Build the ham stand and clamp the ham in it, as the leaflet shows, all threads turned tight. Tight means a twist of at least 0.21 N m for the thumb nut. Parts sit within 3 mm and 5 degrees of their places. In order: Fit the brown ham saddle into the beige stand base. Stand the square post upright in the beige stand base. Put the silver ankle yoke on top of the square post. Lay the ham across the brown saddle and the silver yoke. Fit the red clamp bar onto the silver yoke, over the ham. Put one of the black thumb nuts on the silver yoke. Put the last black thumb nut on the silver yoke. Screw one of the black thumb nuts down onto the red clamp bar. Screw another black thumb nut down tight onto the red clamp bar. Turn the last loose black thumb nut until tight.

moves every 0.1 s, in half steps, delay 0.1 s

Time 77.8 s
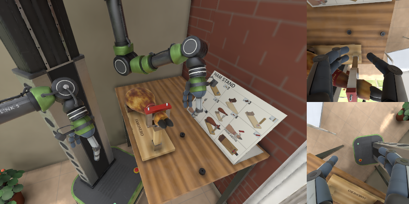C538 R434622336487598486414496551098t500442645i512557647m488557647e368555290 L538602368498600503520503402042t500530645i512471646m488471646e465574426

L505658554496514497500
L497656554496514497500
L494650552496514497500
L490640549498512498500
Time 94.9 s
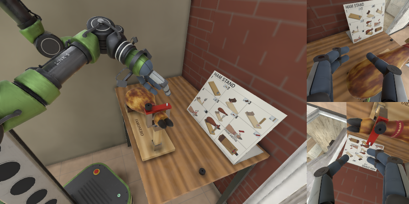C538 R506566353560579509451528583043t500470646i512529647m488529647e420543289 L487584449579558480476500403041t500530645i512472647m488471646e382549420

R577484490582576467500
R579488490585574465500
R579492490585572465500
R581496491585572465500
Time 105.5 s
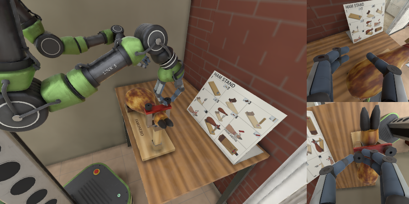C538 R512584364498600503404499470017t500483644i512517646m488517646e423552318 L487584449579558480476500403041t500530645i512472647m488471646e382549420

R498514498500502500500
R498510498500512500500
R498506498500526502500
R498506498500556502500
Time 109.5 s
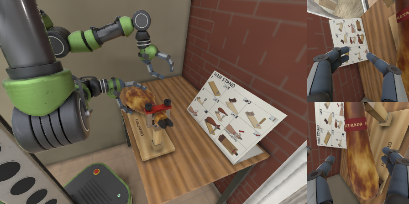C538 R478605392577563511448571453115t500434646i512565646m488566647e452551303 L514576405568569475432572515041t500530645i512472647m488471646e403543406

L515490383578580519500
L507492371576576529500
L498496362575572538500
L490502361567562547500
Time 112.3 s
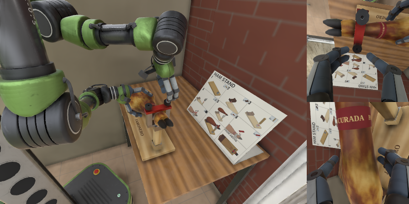C538 R488615394577562512449572452093t500444646i512554646m488554647e447552304 L511578364517598505462502592041t500530645i512472647m488471646e427519374

Rt500501500i500499500m500499500
Rt500507500i500495500m500493500
Rt500521499i500486500m500483500
Rt500534495i500476498m500473498
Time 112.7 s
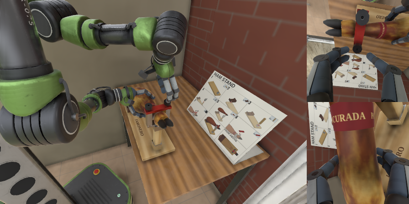C538 R491617394577562512450572452082t500449646i512547647m488551646e445552305 L511578364517598505462502592041t500530645i512472647m488471646e427519374

hold
Rt500536493i500474496m500468496
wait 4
R498500502
R498498502
R498494502498500500500
R497490504
R499486504
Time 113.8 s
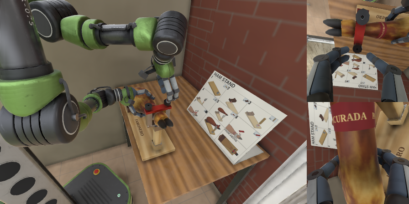C538 R491617394577562512450572452078t500452645i512545647m488550646e445552305 L511578364517598505462502592041t500530645i512472647m488471646e427519374

R499482506t500533494m500468496
R497482504498500498500
R495482503i500472496m500468497
hold
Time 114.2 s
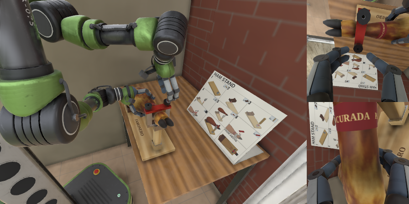C538 R491616395577562512450571451078t500455645i512548647m488553646e445552305 L511578364517598505462502592041t500530645i512472647m488471646e427520374

hold
hold
hold
L496506501
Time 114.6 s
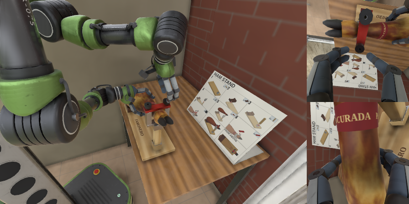C538 R491615395578562512450572451078t500457645i512549646m488554646e445552305 L511578365517598505462502592041t500530645i512472647m488471646e427519374

L493512505498502500500i500501500m500501500
L492522509496504499500
L492530511494506499500
L492536511
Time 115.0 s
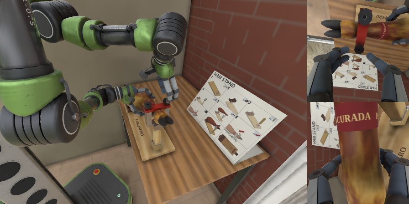C538 R491615395578562512451571451078t500457645i512549646m488554646e445552305 L511579365517598504462503593040t500530645i512472647m488472646e426520375

L493536507t500496500i500504500m500504500
L493530503t500488500i500511500m500511500
L494522499t500494498i500505499m500504499
L496514499t500498500i500502500m500502500
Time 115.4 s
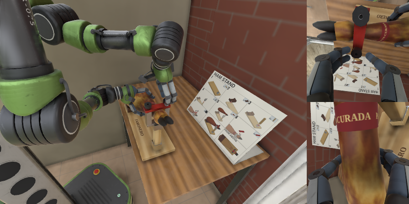C538 R491615396578562512451572451078t500457645i512549646m488555646e445552305 L511584367517598502464505593032t500525645i512476647m488476646e425522376

Lt500499500i500501500m500501500
Lt500489497i500509498m500509498
L496500499500502498500t500479492i500517495m500516495
L496500499500514498500t500477489i500519493m500519493
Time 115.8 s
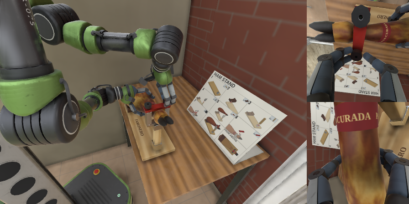C538 R491615395578562512451572451078t500457645i512549646m488555646e445552305 L511586367517598502464505593022t500519644i512480646m488480646e425522376

L496500499500532498500i500518493
L498500500500568500500t500478490i500519492m500518493
L498500500500604500500
L498500502500630500500i500520492
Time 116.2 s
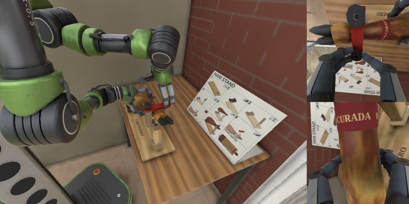C538 R491615395578562512451572451078t500457645i512549646m488555646e445552305 L511586367518598498478505598018t500517643i512482646m488482646e422525377

L498500502500642498500
L500500502500646498500
L500500502501648496500
L502500500501648496500
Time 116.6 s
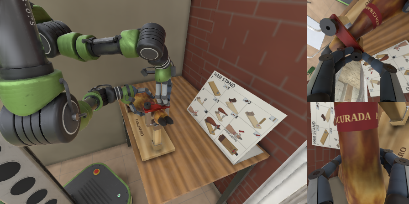C538 R491615396578562512451572451078t500457645i512549646m488555646e445552305 L511586366511598486549507587017t500517643i512482646m488482646e413535382

L502500500501642496500
L502498500501616496500
L500498500499580496500t500484494i500515495m500514495
L498500498498526498500t500495498i500505498m500505498
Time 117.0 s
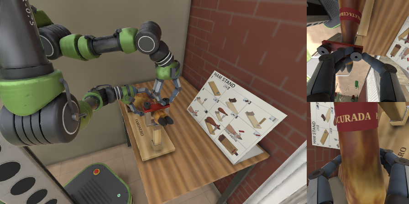C538 R491615396578562511451572451078t500457645i512549646m488555646e445552305 L511586366499598482595506529017t500517643i512482646m488482646e410538388

L496500499500476498500t500501500i500499500m500499500
L492500499500422500500t500502500i500498500m500498500
L490500498500382500500t500502500i500497500m500497500
L492500499500354500500
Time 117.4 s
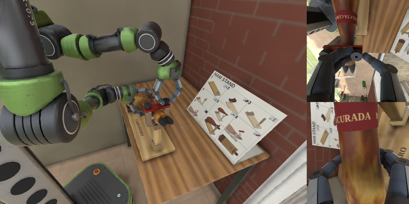C538 R491615396578562511451572451078t500457645i512549646m488555646e445552305 L511586367500598482596506529022t500519644i512480646m488480646e410538388

L494500497502342498500m500499500
L496498497502338498500
L497498495504336499500
L497498495504336501500
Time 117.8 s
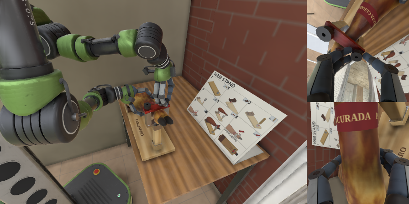C538 R491615395578562511451572451078t500457645i512549646m488555646e445552305 L511586366512598486545507589025t500520644i512478646m488478646e413535382

L495498495504342501500t500500502i500503501m500502501
L494496497504364501500t500503502i500504501m500503501
L494496499504398501500t500503501i500504500m500504500
L494496501502456500500t500496499i500503499
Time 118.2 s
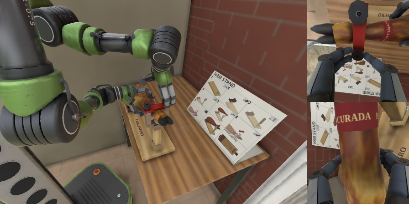C538 R491615395578562511451572451078t500457645i512549646m488555646e445552305 L511586366518598501462506592025t500522645i512480647m488479647e426522376

L493498503502514500500t500484494i500511496m500510496
L495500503500574500500t500476489i500517493m500516493
L498500502500618500500t500480492
L497500504500646500500t500483493m500514495
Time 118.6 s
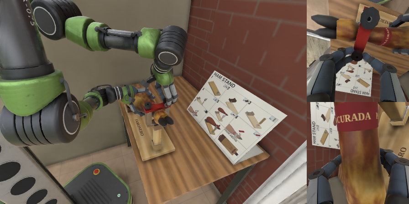C538 R492615395578562512451572451078t500457645i512549646m488555646e445552305 L511586366518598503455505589017t500517644i512483646m488483645e427520376

L497498506500658498500t500483493i500517494
L497498506502662498500t500481492i500518493m500516494
L499498504503662496500
L500498502501662496500
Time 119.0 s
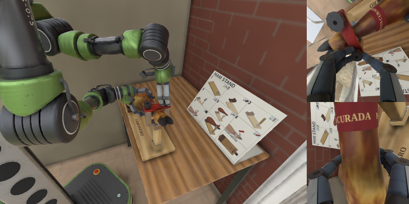C538 R491615395578562512451572451078t500457645i512549646m488555646e445552305 L511586366513598488534507594016t500517643i512483646m488484645e415533381

L502498502501658496500
L502498500499636496500t500482493i500517494m500515495
L502498500499602494500t500487495i500513495m500511496
L500498500499544496500t500495499i500504499m500504499
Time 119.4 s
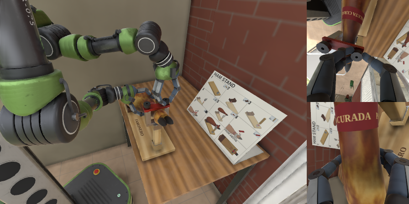C538 R491615395578562511451572451078t500457645i512549646m488555646e445552305 L511586366500598482593507536016t500517644i512483646m488484645e411538387

L498498500500486498500t500501500i500499500m500499500
L494500499500426500500t500502500i500498500m500498500
L490500496500382500500t500503499i500497499m500497499
L492500497500354500500
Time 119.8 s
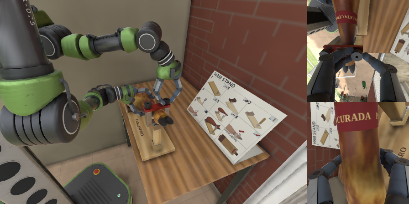C538 R491615395578562511451572451078t500457645i512549646m488555646e445552305 L511586367499598482595506529020t500519644i512481646m488482646e410538388

L492500497502342498500i500498500m500498500
L496498497502338498500
L496498497504336499500i500498500
L496498497504336499500i500499500
